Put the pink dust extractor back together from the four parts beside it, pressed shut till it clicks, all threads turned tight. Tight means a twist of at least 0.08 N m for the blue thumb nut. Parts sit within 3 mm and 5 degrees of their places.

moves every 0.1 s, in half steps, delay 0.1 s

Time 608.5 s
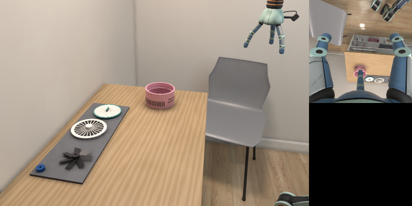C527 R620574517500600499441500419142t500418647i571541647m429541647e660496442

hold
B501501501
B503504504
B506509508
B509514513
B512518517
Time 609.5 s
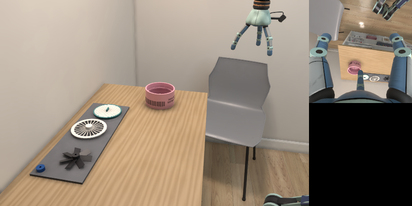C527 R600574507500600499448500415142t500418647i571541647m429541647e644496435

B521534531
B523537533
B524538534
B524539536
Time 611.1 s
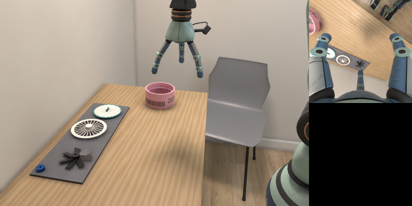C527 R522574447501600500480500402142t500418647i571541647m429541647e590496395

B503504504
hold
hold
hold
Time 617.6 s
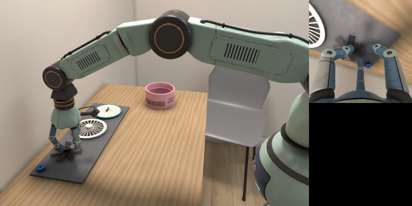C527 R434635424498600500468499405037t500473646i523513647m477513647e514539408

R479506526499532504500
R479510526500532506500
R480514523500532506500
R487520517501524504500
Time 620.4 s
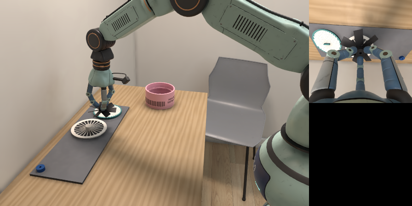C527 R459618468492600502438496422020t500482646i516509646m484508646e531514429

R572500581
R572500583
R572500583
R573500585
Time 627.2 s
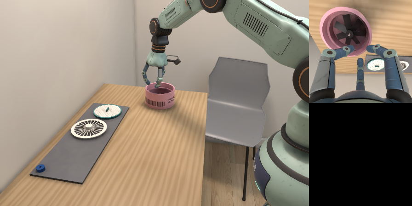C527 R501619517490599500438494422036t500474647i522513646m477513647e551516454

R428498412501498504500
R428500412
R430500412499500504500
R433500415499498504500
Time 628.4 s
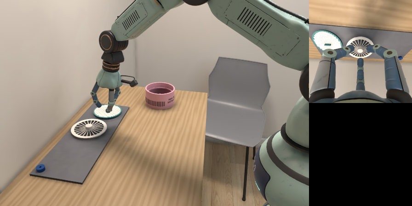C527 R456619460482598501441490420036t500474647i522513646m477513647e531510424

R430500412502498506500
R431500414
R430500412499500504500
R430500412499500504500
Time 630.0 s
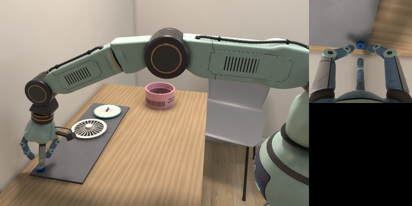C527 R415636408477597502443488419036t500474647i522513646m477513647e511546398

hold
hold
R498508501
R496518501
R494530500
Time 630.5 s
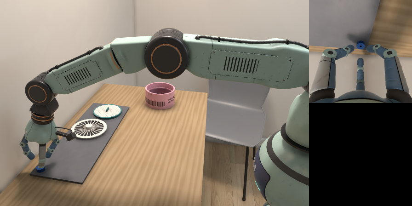C527 R415637408477597502443488419036t500474647i522513646m477513647e511548398

R494536500500498500500t500506500i497498501m504498500
R496530499
R496518501t500506499i496498500m504498500
R498508501t500502499i498499499m501499499
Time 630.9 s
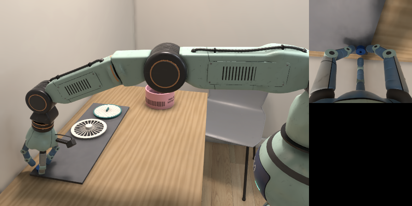C527 R414643408477597502443488418031t500478647i521512647m479512647e511556398

Rt500505498i494497497m505497498
Rt500507497i491495496m509495496
Rt500509497i490494496m511494496
Rt500506498i493495497m507496497
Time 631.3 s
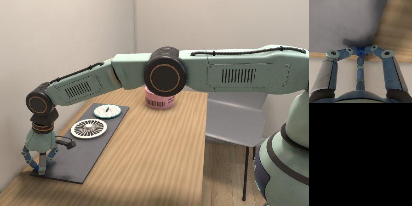C527 R414644409477597502443488418022t500482646i516510645m483510645e511558398

hold
Rt500507497i492493496
R506504500
R512504498
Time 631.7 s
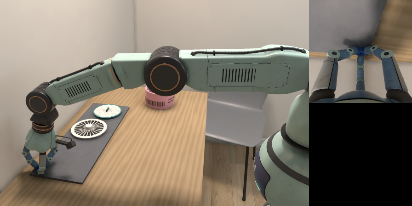C527 R414644409476597502443488418018t500483646i515510645m486508644e511556398

R525504498t500506497i493493496
R537504496
R547504495
R551504494
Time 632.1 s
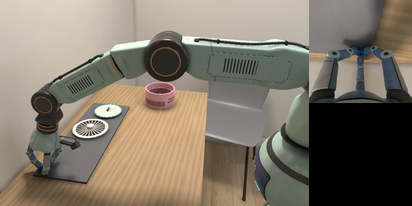C527 R419644408476597502443488418018t500483645i515510645m485508644e512542398

R549504494
R542504494
R532504495t500507497i493492496
R520504497
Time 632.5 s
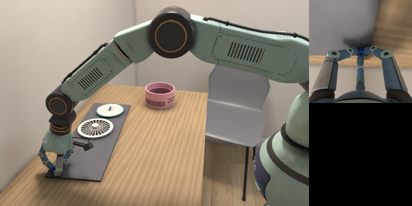C527 R429644407476597502443488418018t500483645i515510645m485508644e514531398

hold
hold
R502504499
Ri493491496m505498499
R500504500
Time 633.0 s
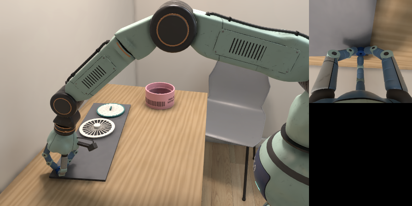C527 R430644407476597502443488418018t500483645i515510645m485508644e514530398

R494504502i493490495m506498499
R488504502
R480504503i493492495m503499499
R475504502t500506497i493494496m501500500
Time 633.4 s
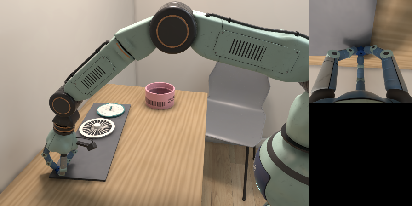C527 R429644407476597502443488418018t500482646i517508645m487508644e514532398

R475506502i494495496m499500500
R482504502t500504498i495496497
R490502501t500502499i498499499
R494500500t500499500i501500500m499501500
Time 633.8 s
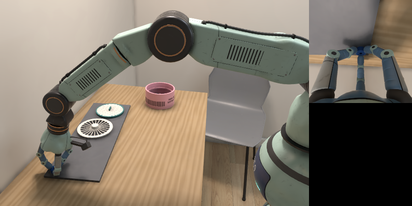C527 R425644407477597502443488418019t500482646i517508645m487508644e513537398

R494500500499500492500t500497500i503501500m497502500
R494500500499500484500t500495500i505502500m496503500
R494502500499498477500t500492501i506504501m492504502
R494504502499498477500t500502501i498501502m498500503
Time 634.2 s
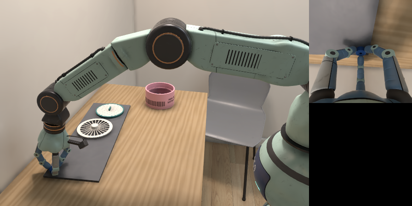C527 R424644407485599502443492418026t500478646i520510645m484510644e511547398

R498506501499498485500t500503501i497500502m499500503
Ri496499500m502499501
Rm501500500
Rt500507497i492496496m508495496
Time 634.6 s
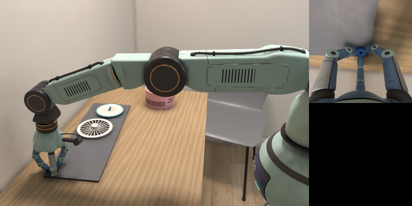C527 R424645407494600501443497418026t500480647i519511647m482510647e511558398

Rt500512495i486492493m514492493
Rt500514493i483490491m517490490
Rm516491491
Rt500512494m515491492
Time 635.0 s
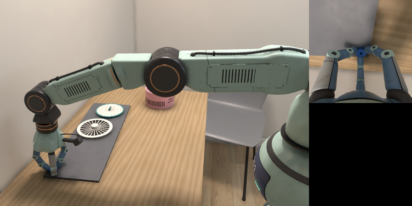C527 R424645407494600501443497418020t500483646i517510645m485509645e511558398

Ri483490491
R500490500m515492492
R501478502
R506456504
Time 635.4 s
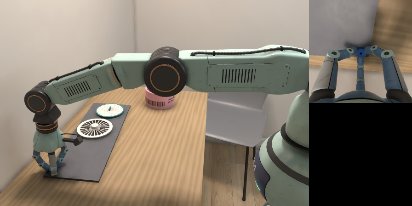C527 R424643407494600501443497418020t500483645i517510645m485509645e511555398

R512438511
R529426528500490500500
R545430546499480498500
R560442560499474498500
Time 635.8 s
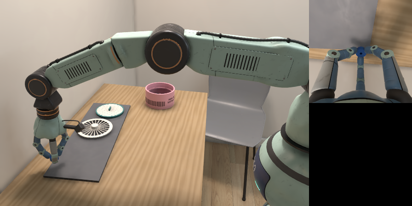C527 R427632410493600501446497416020t500483645i517510645m485509645e512540400

R569460567499472498500
R573474573500472500500
R574484574500470500500
R574492574501470497500
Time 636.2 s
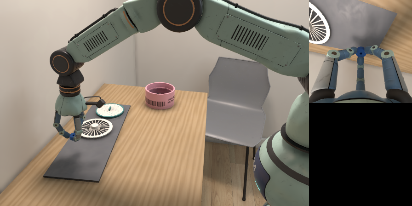C527 R441623425493600499463497407020t500483645i517510645m485509645e520519408

R576498576501470497500
R575500574499472498500
R575500574499472498500
R574500574502472499500
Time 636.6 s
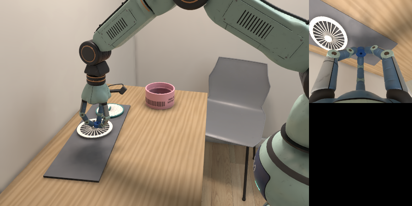C527 R457622441493600498485497401020t500483645i517510645m485509645e528509416

R574500576502472499500
R573500573501472497500
R574500574499470498500
R573500573500470500500
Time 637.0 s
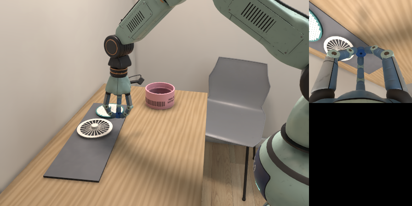C527 R473622457494600497506497400020t500483645i517510645m485509645e535504425

R575500574502472499500
R576500576502472499500
R573500573500472500500
R563502563499474498500
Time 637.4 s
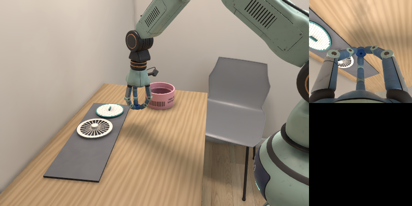C527 R491622475495600495530497405020t500483645i517510645m485509645e545502436

R551504552501480497500i483489491m515493492
R536508537502488499500
R520508521
R510504509
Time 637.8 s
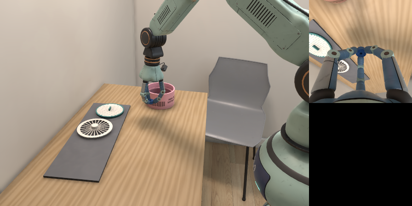C527 R500623485496600495542497409020t500483645i517510646m486509645e548502440

hold
hold
hold
Rt500511495i483490490m514493493 B500498500
B500494500
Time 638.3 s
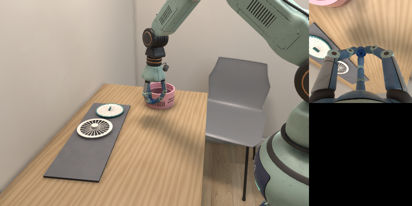C527 R502623486496600495542497409020t500483645i517510646m486509645e548502441

B500489500
R501502502 B499483500
B499477500
B499472500
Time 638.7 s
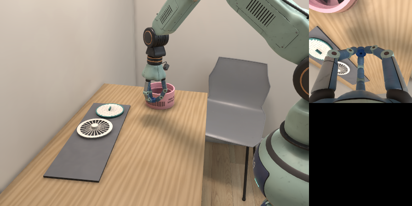C527 R503623491496600495542497409020t500483646i517509646m486509645e550502448

B499469499
B499467499
B500465500
B500464500
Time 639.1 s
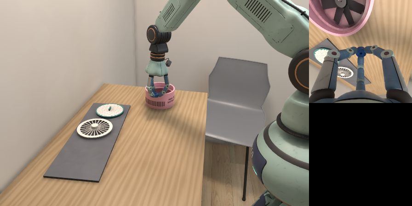C527 R506623505496600495542497409020t500483646i517509646m486509645e553502462

B499465500
B499467500
B499469500
B499472499
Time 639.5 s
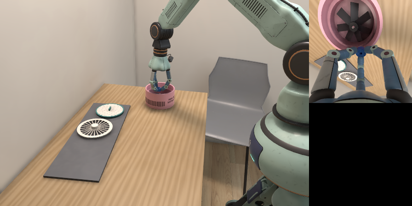C527 R509623518496600495542497409020t500483646i517509646m486509645e555503473

B499477499
B500481500
B500487500
B500493500
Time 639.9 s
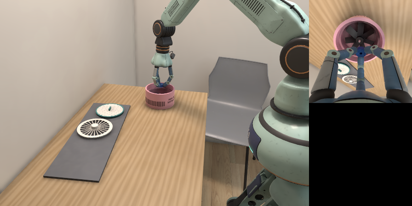C527 R511623528496600495542497409020t500483646i517509646m486509645e557503483

hold
hold
Rt501510495i483491490
hold
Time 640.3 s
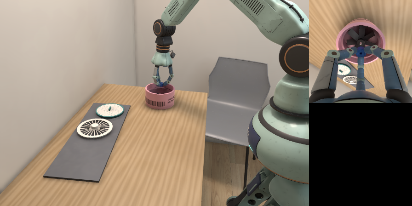C527 R511623530496600495542497409020t500483646i517509646m486509645e558503485

hold
Rt501511495i482491490
hold
hold
